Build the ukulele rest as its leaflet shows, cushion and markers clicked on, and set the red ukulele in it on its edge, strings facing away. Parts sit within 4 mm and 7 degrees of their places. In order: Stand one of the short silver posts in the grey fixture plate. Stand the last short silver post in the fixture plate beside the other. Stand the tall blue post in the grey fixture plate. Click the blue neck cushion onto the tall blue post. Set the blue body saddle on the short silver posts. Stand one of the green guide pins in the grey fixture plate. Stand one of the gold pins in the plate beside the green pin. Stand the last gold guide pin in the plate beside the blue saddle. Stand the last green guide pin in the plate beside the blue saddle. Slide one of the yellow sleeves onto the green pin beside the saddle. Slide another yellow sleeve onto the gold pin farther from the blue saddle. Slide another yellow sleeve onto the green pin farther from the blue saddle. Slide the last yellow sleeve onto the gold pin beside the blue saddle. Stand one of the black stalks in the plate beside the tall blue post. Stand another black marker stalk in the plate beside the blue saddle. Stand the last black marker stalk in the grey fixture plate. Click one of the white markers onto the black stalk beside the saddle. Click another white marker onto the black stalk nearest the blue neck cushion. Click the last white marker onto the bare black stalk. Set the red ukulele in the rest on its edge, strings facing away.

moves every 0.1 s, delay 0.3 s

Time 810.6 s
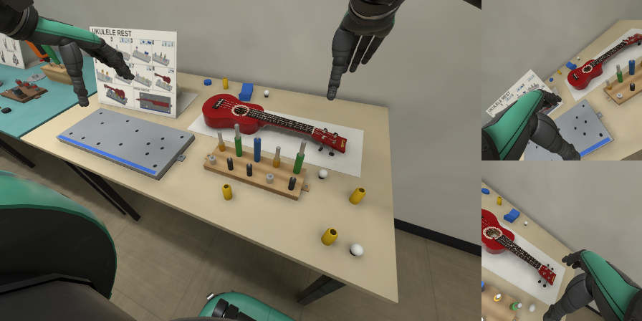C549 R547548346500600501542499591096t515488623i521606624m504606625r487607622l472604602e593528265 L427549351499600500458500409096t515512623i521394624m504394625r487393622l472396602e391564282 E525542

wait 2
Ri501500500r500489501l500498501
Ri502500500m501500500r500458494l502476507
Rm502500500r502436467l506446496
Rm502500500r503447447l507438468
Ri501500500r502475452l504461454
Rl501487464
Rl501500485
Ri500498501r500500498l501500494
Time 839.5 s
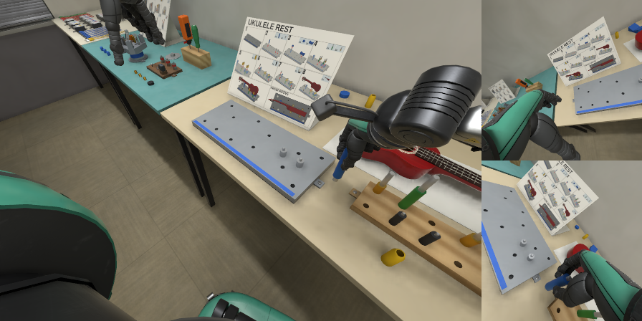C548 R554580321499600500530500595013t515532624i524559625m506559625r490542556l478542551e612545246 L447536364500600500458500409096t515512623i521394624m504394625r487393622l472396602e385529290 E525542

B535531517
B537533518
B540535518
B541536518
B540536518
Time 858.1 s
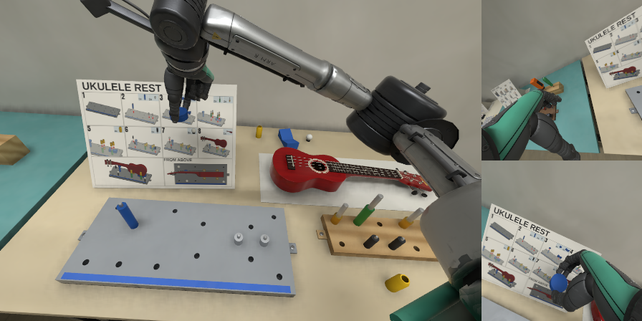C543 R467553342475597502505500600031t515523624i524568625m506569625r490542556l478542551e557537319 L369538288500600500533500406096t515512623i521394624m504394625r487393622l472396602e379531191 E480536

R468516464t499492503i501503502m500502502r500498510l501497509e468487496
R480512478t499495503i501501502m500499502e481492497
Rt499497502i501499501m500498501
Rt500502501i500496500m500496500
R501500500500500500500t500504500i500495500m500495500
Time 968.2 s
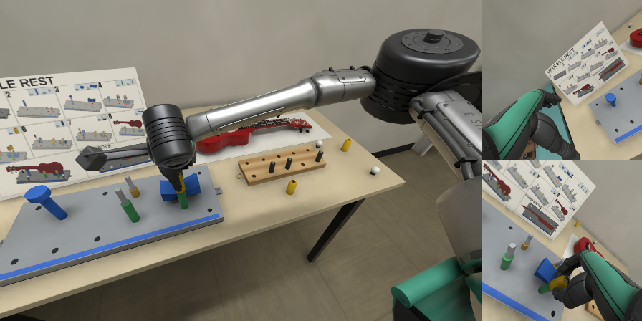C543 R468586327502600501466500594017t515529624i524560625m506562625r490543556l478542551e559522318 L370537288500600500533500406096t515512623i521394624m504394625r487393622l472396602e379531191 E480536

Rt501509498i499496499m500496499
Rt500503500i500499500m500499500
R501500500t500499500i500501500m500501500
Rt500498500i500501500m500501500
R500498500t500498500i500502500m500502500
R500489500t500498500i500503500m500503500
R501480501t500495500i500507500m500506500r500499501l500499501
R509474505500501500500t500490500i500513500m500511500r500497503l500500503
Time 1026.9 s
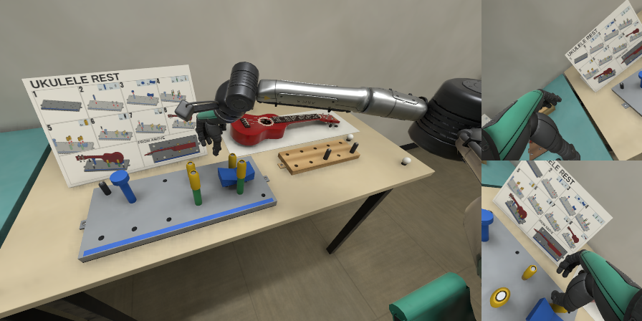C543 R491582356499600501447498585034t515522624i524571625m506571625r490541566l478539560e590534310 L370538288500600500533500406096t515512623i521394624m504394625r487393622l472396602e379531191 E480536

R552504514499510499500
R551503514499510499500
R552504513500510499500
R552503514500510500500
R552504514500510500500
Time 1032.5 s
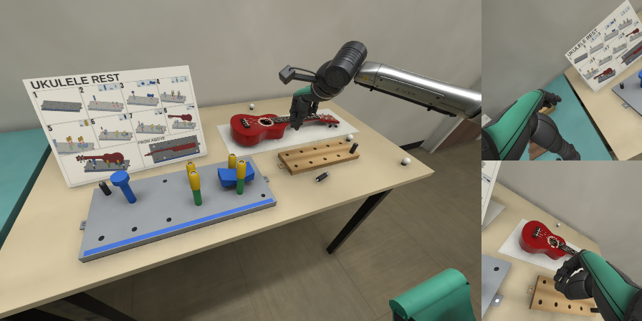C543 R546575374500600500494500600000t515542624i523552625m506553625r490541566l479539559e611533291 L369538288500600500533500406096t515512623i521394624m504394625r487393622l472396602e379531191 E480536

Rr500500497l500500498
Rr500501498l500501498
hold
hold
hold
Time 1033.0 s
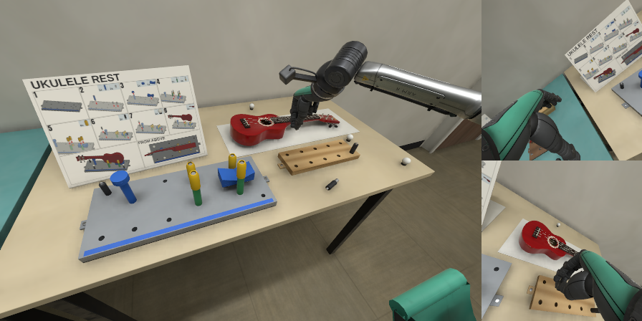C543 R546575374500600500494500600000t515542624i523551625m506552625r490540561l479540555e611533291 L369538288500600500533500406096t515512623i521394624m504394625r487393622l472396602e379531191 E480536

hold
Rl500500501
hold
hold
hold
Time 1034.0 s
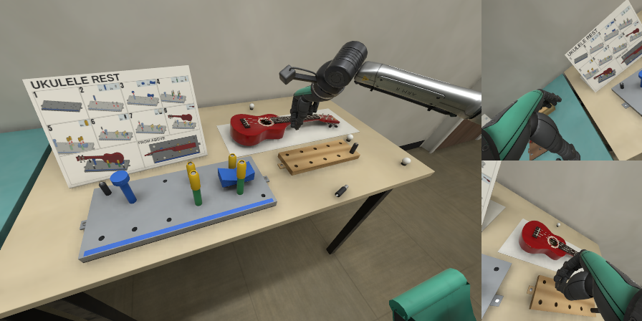C543 R546575374500600500494500600000t515542624i523551625m506552625r490541560l478541555e612533291 L369538288500600500533500406096t515512623i521394624m504394625r487393622l472396602e379531191 E480536

Rt500490502i501514503m499493493
Rt500475504i499532504m498487476r500500502l501499501
Rt498460502i496544500m499489460r500499503l500500502
Rt500456498i494539496m500497461r500499505l500500502
Ri493524495m501504474r500499503l500500502
Rt501482496i495512496m501504489r500500502l500500502
Rm501503496r500500501
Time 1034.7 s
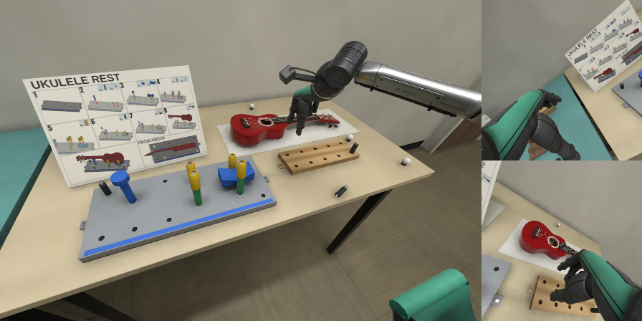C543 R546575374500600500494500600054t514500626i519597627m505540582r490540564l478540557e612533291 L369538288500600500533500406096t515512623i521394624m504394625r487393622l472396602e379531191 E480536

Rl500500501
hold
Rl501499501
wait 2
B495497500
B486490501
B476482502
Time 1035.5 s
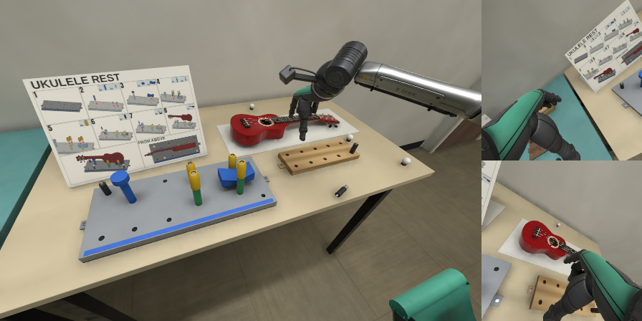C543 R546575374500600500494500600072t515488623i516606624m506544575r490540566l479539560e612533291 L369538288500600500533500406096t515512623i521394624m504394625r487393622l472396602e379531191 E480536

B470478503
B468477503
B472480502
B481486501
hold
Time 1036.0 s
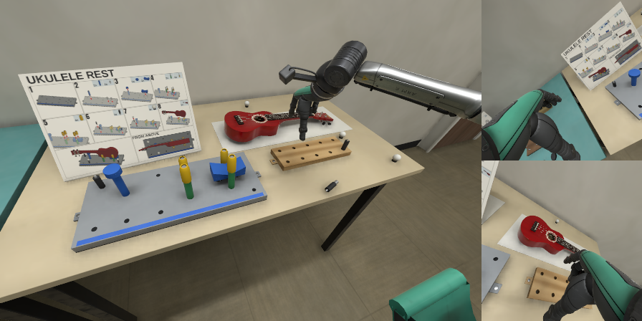C543 R546575374500600500494500600072t515488623i516606624m506544575r490540566l479539560e613533290 L369538288500600500533500406096t515512623i521394624m504394625r487393622l472396602e380531190 E480536

hold
hold
hold
hold
hold
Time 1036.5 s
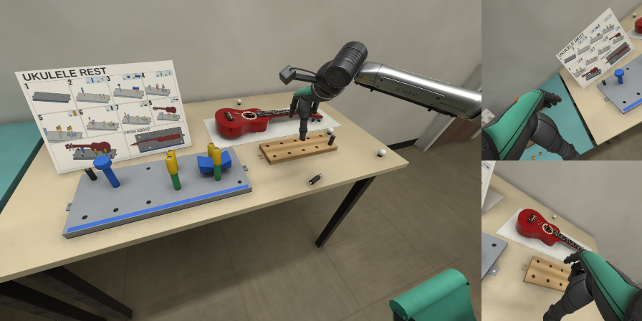C543 R547575374500600500494500600072t515488623i516606624m506544575r490540566l479539560e612533291 L370538288500600500533500406096t515512623i521394624m504394625r487393622l472396602e379531191 E480536

hold
hold
hold
hold
hold
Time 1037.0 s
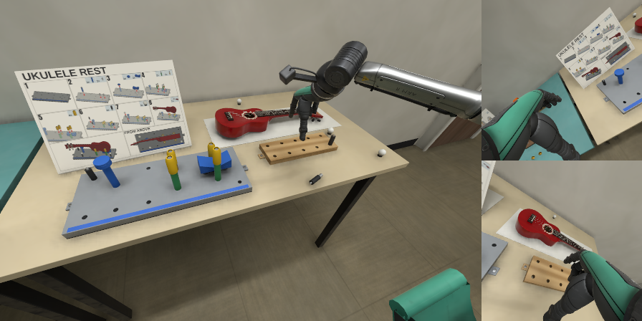C543 R547575374500600500494500600072t515488623i516606624m506544575r490540566l479539560e612533291 L370538288500600500533500406096t515512623i521394624m504394625r487393622l472396602e379531191 E480536

hold
hold
hold
hold
hold
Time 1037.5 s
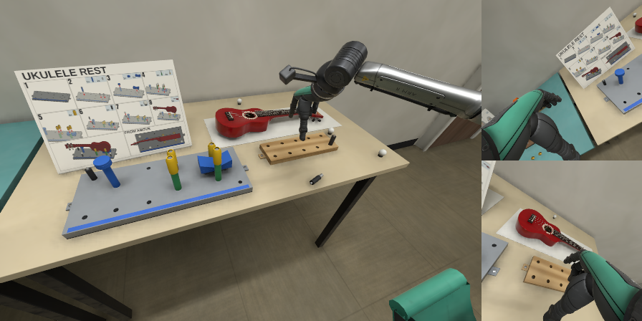C543 R546575374500600500494500600072t515488623i516606624m506544575r490540566l479539560e611533291 L369538288500600500533500406096t515512623i521394624m504394625r487393622l472396602e379531191 E480536

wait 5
R504505496501498498500t500503501i499491502
R509511492502495495500t500508501i499485502
R512516488503492492500t500511501i500484501
R513518487504489490500t500512500i500488500
R513518487504488489500t500511500i500490500
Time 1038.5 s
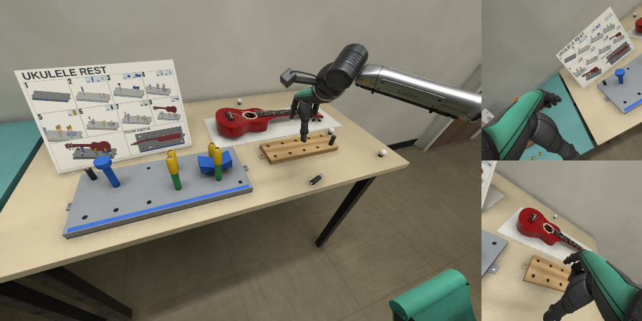C543 R548577372504600502490499600065t515491624i515598625m506544575r490540566l479539560e613534289 L369538288500600500533500406096t515512623i521394624m504394625r487393622l472396602e379531191 E480536

R512518487504488489500t500512500i500488500
R511517487505488488500t500513500i500488500
R511517488505489488500t500512500i500490500
R512517488504489489500t500511500
R512518488504488489500t501500500m500500499
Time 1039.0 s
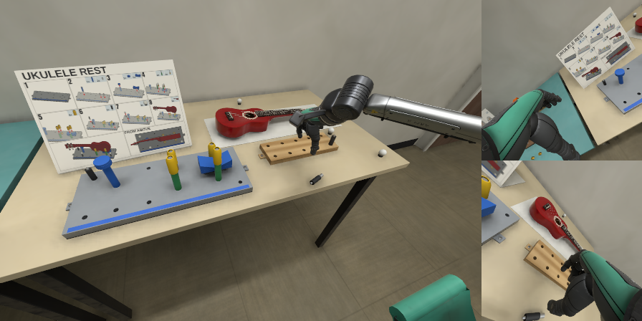C543 R556587366523596513468495595036t515510624i515578625m506544575r490540566l479539560e618536282 L369538288500600500533500406096t515512623i521394624m504394625r487393622l472396602e379531191 E480536

R511519489505488488500t501504500i501492499m500500498r500500498l500500499
R511520488505488488500t500501500i500499500m500499500r500500501l500499500
R511521488504489489500i500498500r500500501l500499500
R511522489503490490500t499503500i499504500m500500501r500500501l500500501
R508521492503492493500
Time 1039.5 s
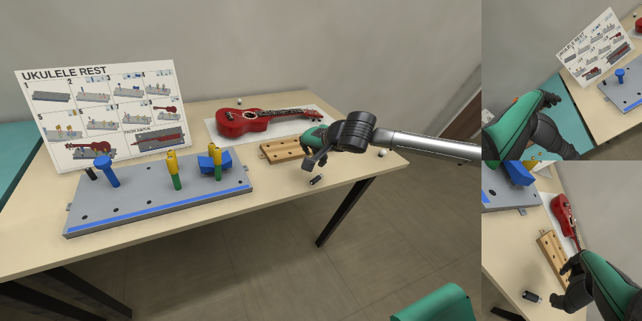C543 R563597360540588528447497585023t516519624i516569625m506544573r490540565l479539559e622536274 L369538288500600500533500406096t515512623i521394624m504394625r487393622l472396602e379531191 E480536

R505518495502495496500i500502500
R502510498
hold
hold
hold
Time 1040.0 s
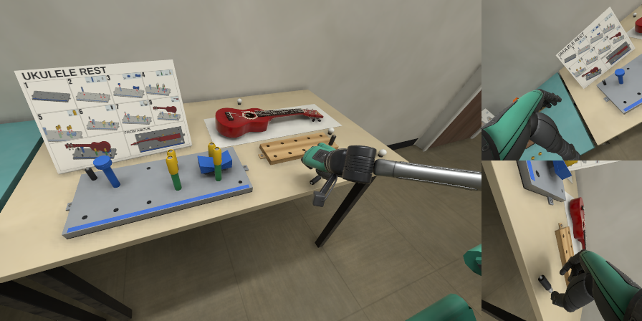C543 R566606357546581537437500578022t515521625i515572625m506544574r490540566l479539560e623537271 L369538288500600500533500406096t515512623i521394624m504394625r487393622l472396602e379531191 E480536

R502508499t500505500i500495500
R503516498
R502517498t500505500i500495500
R501514499t500505500i500495500
R500511500t500505500i500495500
R500507501t500505500i500495500
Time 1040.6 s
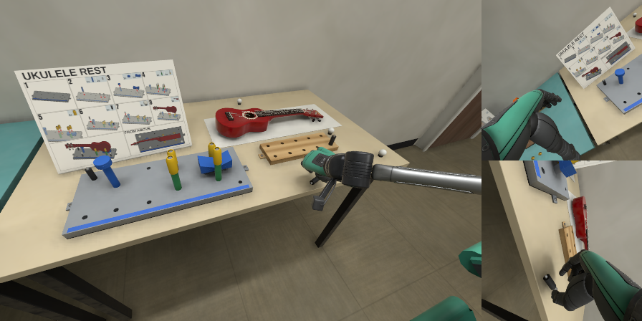C543 R567611356546581536438500578016t515525625i515568626m506544574r490540566l479539560e622537272 L369538288500600500533500406096t515512623i521394624m504394625r487393622l472396602e379531191 E480536

R500503500t500504500i500494500
R500502499t500505500i500495500
Rt500505500i501493500
Rt500505500i501492500
Rt500503499i501494498
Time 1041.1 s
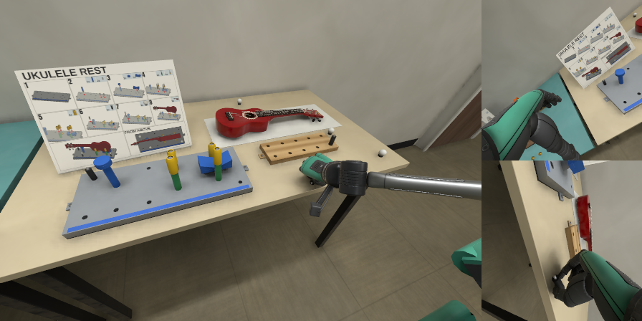C543 R567615357545581537437500578007t515532625i515563626m506544574r490540566l479539560e622538274 L369538288500600500533500406096t515512623i521394624m504394625r487393622l472396602e379531191 E480536

Rt501508497i502490496m500500498r500501498l500500498
Rt502513495i503486494m500500497r500500497l501500497
Ri503485495r500500497
Rt502513496m500500497r500500497l501501497
Rt501512496m500500497r500500497
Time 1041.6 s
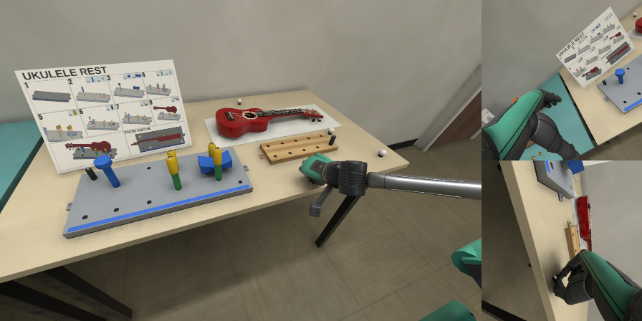C543 R567615357545581537437499578003t515534624i515560626m506544573r490540565l479539559e622538274 L369538288500600500533500406096t515512623i521394624m504394625r487393622l472396602e379531191 E480536

Ri502485495m500500497r500500497l500500498
Rm500500497r500500497l500500498
R501501499
R501492499m500500497r500501497l500501498
R500482499499500501500
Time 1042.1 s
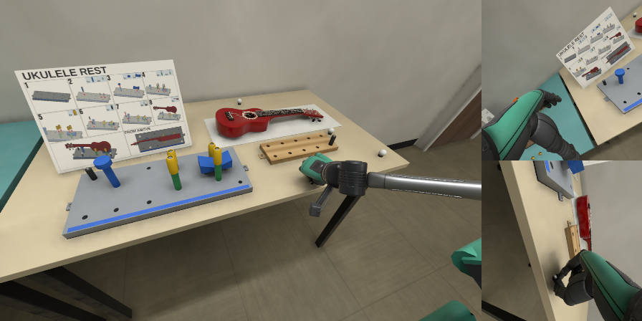C543 R567615357545581537437499578003t515535624i515560626m507544569r490540561l479540555e622538274 L369538288500600500533500406096t515512623i521394624m504394625r487393622l472396602e379531191 E480536

R493475500497501506500t501509498i502489497m500500497l500501498
R485476499494503511500t501506499i501493498r499501499
R480481498493504515500r499502500
R477486499492505516500t501507498r499501500l500500501
R477490499492505517500m500500501r500500501
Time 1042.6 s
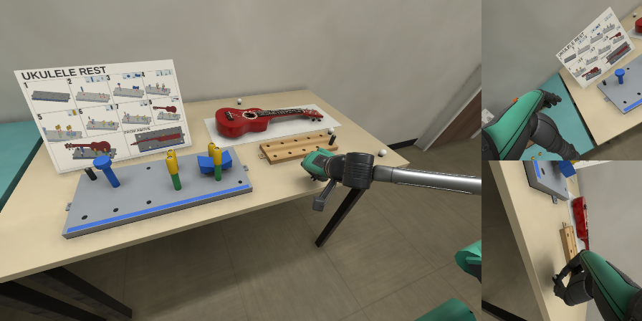C543 R565607356541585534438498579003t515534624i516559626m507544565r490541558l479541552e623536271 L369538288500600500533500406096t515512623i521394624m504394625r487393622l472396602e379531191 E480536

R478492499492505517500
R479493498492505517500
R479494498492505517500
R480496498493505517500
R480497498493505517500
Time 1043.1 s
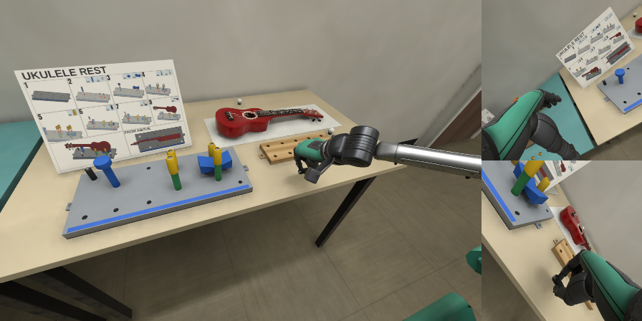C543 R552601355514597518447492585004t515533625i516560626m507544565r490542558l478541553e622536273 L369538288500600500533500406096t515512623i521394624m504394625r487393622l472396602e379531191 E480536

R481497498492505517500
R481496499492505517500
R481496499492505517500
R481497498492505517500
R481497498492505517500
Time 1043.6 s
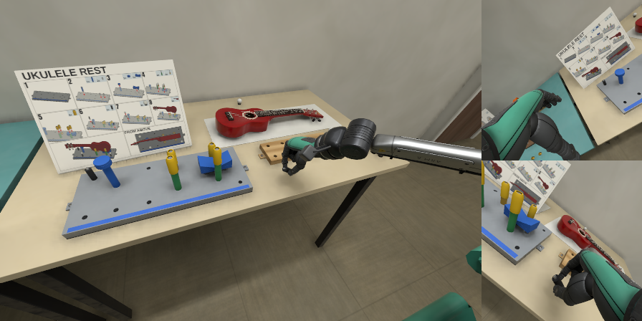C543 R540599353483599504458490590004t515533625i516560626m507544565r490542558l478541553e621537275 L369538288500600500533500406096t515512623i521394624m504394625r487393622l472396602e379531191 E480536

R480497498492505518500
R479498498493505517500
R479498498493505517500
R478499497492505517500
R476500496492504517500
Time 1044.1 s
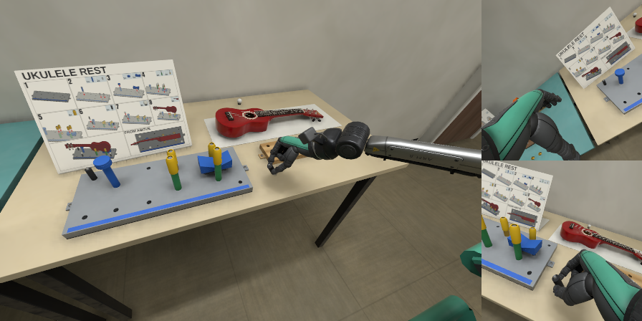C543 R527597352452588493470492595004t515533625i516560626m507544565r490542558l478541553e620538278 L369538288500600500533500406096t515512623i521394624m504394625r487393622l472396602e379531191 E480536

R474502497493504517500
R474506497493505515500
R480510498495504512500t501508498
R487512498497502508500t501507498
R494508499498501504500
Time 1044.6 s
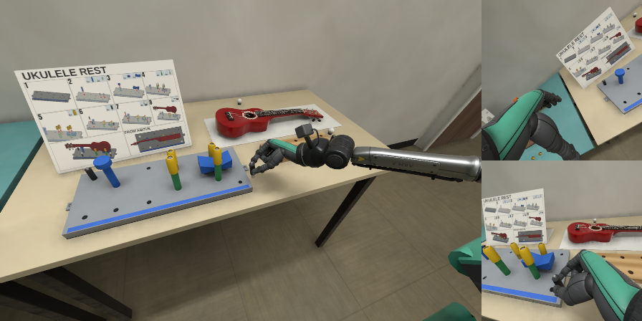C543 R513597351427567487480497598004t515533625i516560626m507544565r490542558l478541553e616541284 L369538288500600500533500406096t515512623i521394624m504394625r487393622l472396602e379531191 E480536

Rm500500501
hold
hold
hold
hold
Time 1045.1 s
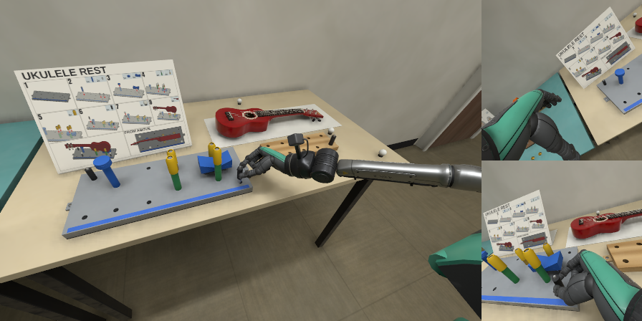C543 R508600350420558486483500599004t515533624i515560626m507544566r490542558l478541553e615544286 L369538288500600500533500406096t515512623i521394624m504394625r487393622l472396602e379531191 E480536

R501500501500500499500
R502501502501500499500
R502501501501500499500
R501501500
R500501500
R500502500
R500502500
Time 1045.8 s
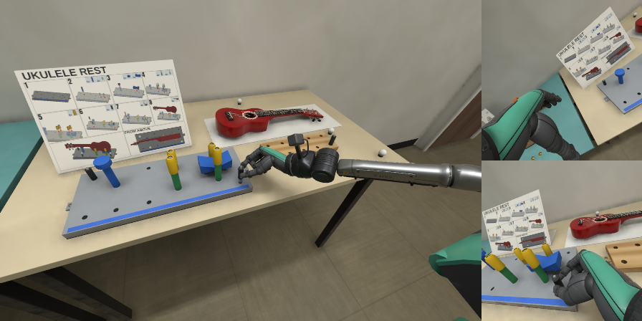C543 R508601350421560487483499599004t515533624i515560626m507544566r490542558l478541553e615544286 L369538288500600500533500406096t515512623i521394624m504394625r487393622l472396602e379531191 E480536

hold
R500501500
R500501500
R500501500
R500501500
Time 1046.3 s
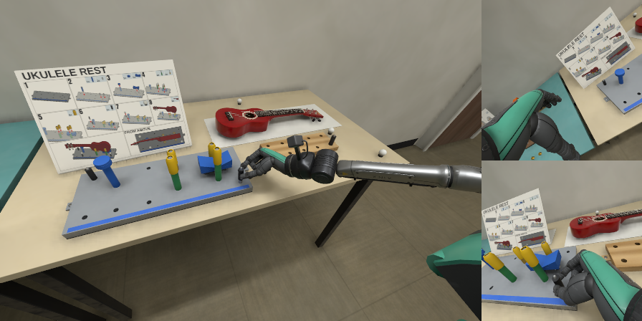C543 R508602350421560487483499599004t515533624i515560626m507544566r490542558l478541553e615544286 L369538288500600500533500406096t515512623i521394624m504394625r487393622l472396602e379531191 E480536

R500502500
R500503500
R500503500
R500504500
R500505500
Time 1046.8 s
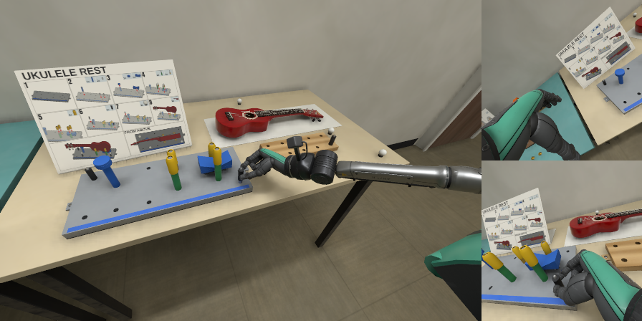C543 R508603350421560487483499599004t515533624i515560626m507544566r490542558l478541553e614545287 L369538288500600500533500406096t515512623i521394624m504394625r487393622l472396602e379531191 E480536

R500505500
R500504500
R500505500
hold
R500499500t501508498
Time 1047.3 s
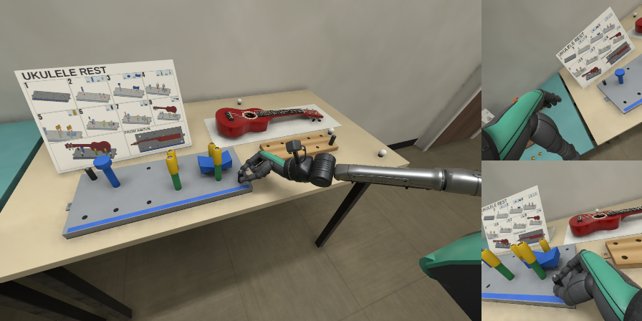C543 R508606351421560487483499599004t515533624i516560626m507544566r490542558l478541553e614546287 L369538288500600500533500406096t515512623i521394624m504394625r487393622l472396602e379531191 E480536

R501499500t500509498i501493498m500500499
Rr500501499
R500499500l501500499
Ri501492498
hold
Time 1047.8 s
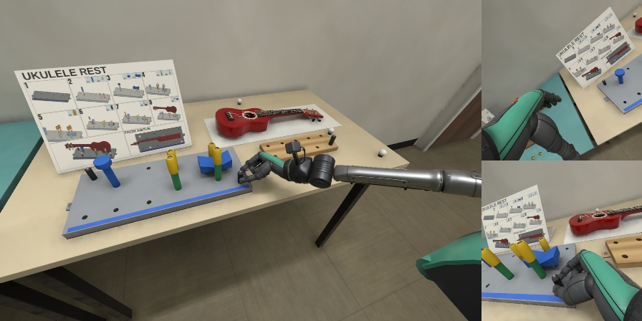C543 R508606350421560487483499599004t516533625i516560626m507544566r490542558l478541553e614546287 L369538288500600500533500406096t515512623i521394624m504394625r487393622l472396602e379531191 E480536

Rt500506498i501494498
R501499500t500501499i500498499
Rt500499500i500501500
R500498500t500499500
R500497499t500498500i500502500
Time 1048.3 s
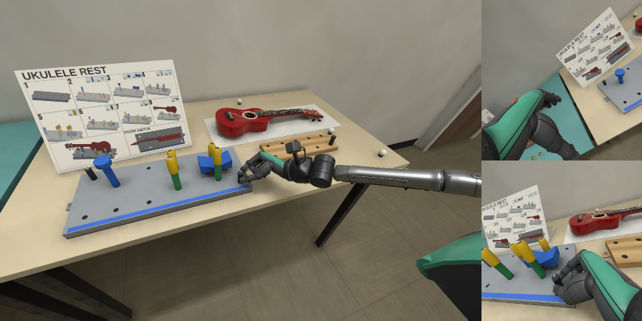C543 R508606350421560487483499599004t516533625i515560626m507544565r490542557l479541552e614546287 L369538288500600500533500406096t515512623i521394624m504394625r487393622l472396602e379531191 E480536

R500489499t500498500i499503500
R500482500t500494500i499506500m500500502r500499502l500499502
R499480500t500492500i500509500m500501504l500499504
R500484499i500507499m500500504r500497504l500499503
R500490499m499501504r500497504
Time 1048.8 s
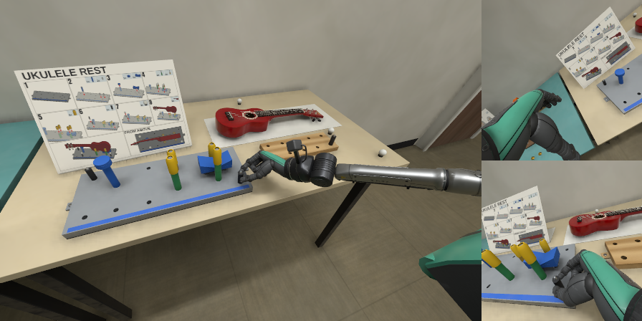C543 R509602350421559487483499599008t515531625i515563626m507544565r490542557l479541552e615544286 L369538288500600500533500406096t515512623i521394624m504394625r487393622l472396602e379531191 E480536

R500497500m499500502l500500502
Rm500500502r500500502
Rm500500502r500500502
Rl500500501
Rt500496501i500506502m500500507r500500501
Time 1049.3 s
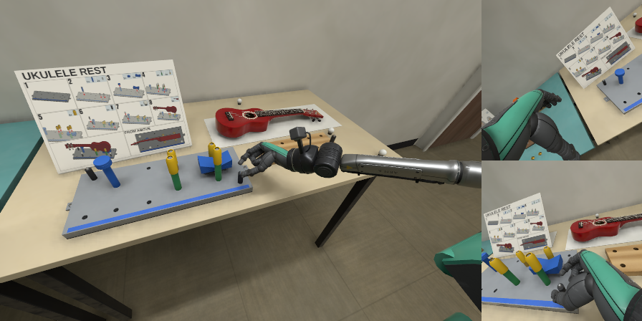C543 R509597350421560487483499599020t515523625i515571625m506545571r490539563l478540556e615542285 L369538288500600500533500406096t515512623i521394624m504394625r487393622l472396602e379531191 E480536

Rt499485502i502514502m499502523
Rt500473500i505526500m498530546r500501501l501500501
Rt500470498i508528498m498552546
Rt500478497m501553529r500501501l500500501
Ri504510498m502538508r500501501l500500501
Rt500496499m502518500
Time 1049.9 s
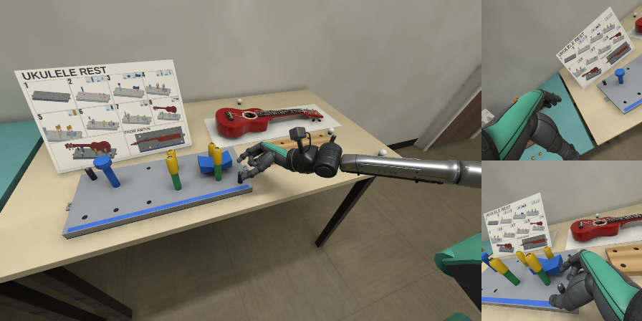C543 R508597350421560487483499599054t515504626i518591627m505556608r490539565l479540558e615542285 L369538288500600500533500406096t515512623i521394624m504394625r487393622l472396602e379531191 E480536

hold
R502499501t500503501i500494501m500496500l500499501
R511499507500501498500t500508501i500488501m500488500
R522498513500502495500t500511501i500488501m500488500
R532496519500503492500t500512501i500488500m500489500
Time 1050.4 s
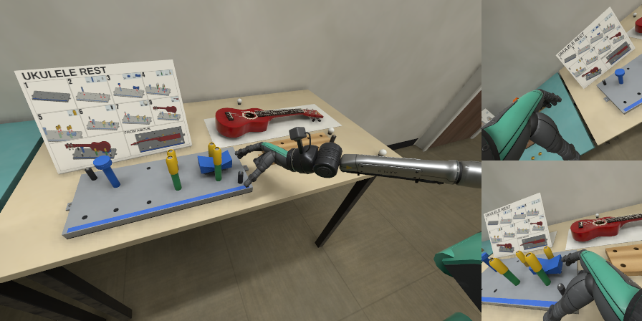C543 R509597350421560487483499599096t515488623i523604625m506605625r490540566l479540559e616542285 L369538288500600500533500406096t515512623i521394624m504394625r487393622l472396602e379531191 E480536

R539495523500503489500t500511500i500489500m500488500
R543494526500504487500t500511500i500489500m500488500
R544494526500505486500t500511500i500489500m500488500
R544495526500505485500t500511500i500489500m500488500
R544495527500506484500t500510500i500490500m500490500
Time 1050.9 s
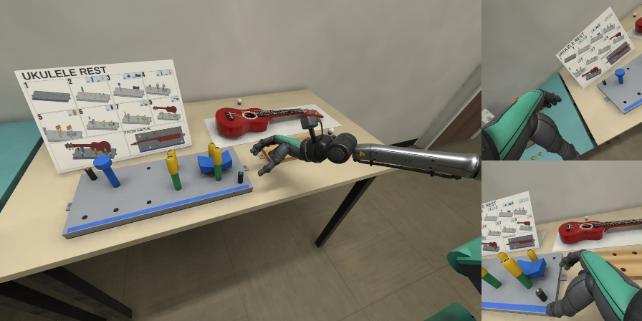C543 R524596360429570490488502599068t515504625i523586626m506587625r490540566l478539560e618539281 L369538288500600500533500406096t515512623i521394624m504394625r487393622l472396602e379531191 E480536

R544494527500506483500t500510500i500495500m500495500
R543494527500506482500t500500499
R543495527500506482500t500504499i500495499m500495499r500500499l501500499
R543495527500506483500t500503500i500498500m500499500r499500500l501500500
R543495528500506483500t500504500m500499500
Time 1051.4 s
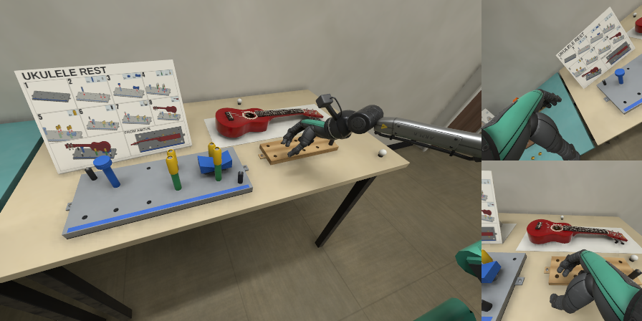C543 R550593374451587496499504600039t515519625i523573626m506573625r490540566l478539560e618537281 L369538288500600500533500406096t515512623i521394624m504394625r487393622l472396602e379531191 E480536

R543496528501506483500t501508499i500497499m500497499r500500498l500501498e492498514
R543496527501505484500t500501500i501500500m500499500r501500500l500501500e491497514
R542497527500505486500i500501500m500501500
R541502526500504487500r500500501l500500501
R537506524501503489500
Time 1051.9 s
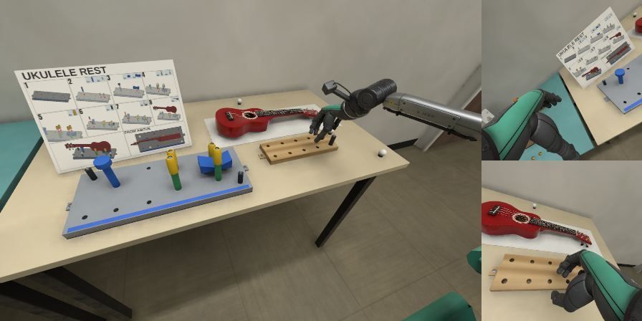C543 R577591390483599500513503599029t516525624i523569625m506569625r490540565l479540558e615537287 L369538288500600500533500406096t515512623i521394624m504394625r487393622l472396602e379531191 E480536

R527512517501503492500
R515514510501502495500
R506509504
hold
R500500500
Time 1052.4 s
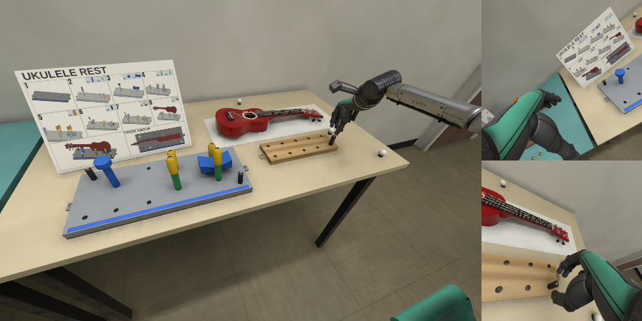C543 R594594400499600499519501598034t515523624i523571625m506571625r490540566l478540559e609538294 L369538288500600500533500406096t515512623i521394624m504394625r487393622l472396602e379531191 E480536

hold
R500503500t500503500i500497500m500497500
R500512500t500505500i500496500m500495500
R500520500i500495500
R500521500t500504500i500495500m500495500
